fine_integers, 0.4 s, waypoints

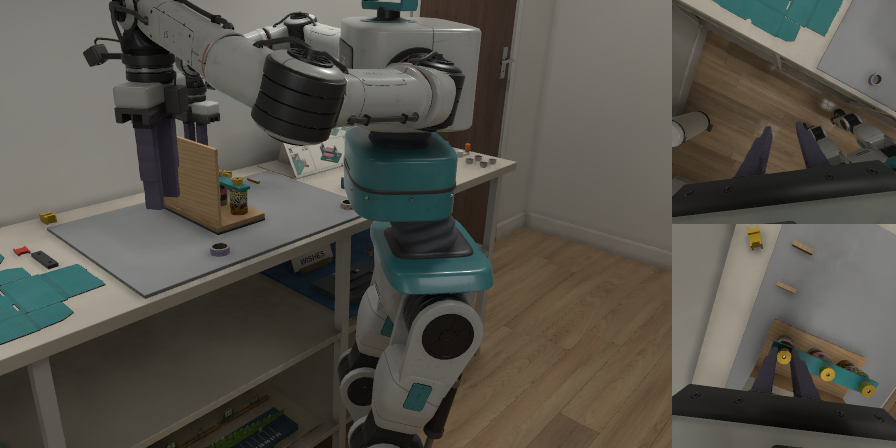R 478 -412 915, 0 0 -100, -82 58 0, 23. L 441 260 1067, -1 0 -100, -26 -97 0, 44. Base. Camera 273 1101 1359, -10 -92 -38, -100 10 2
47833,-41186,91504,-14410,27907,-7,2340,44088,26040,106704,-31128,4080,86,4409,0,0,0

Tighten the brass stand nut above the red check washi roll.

47833,-41186,91504,-10363,29646,-6,3440,44066,26032,106724,-31128,4076,82,4409,-3,-6,-2
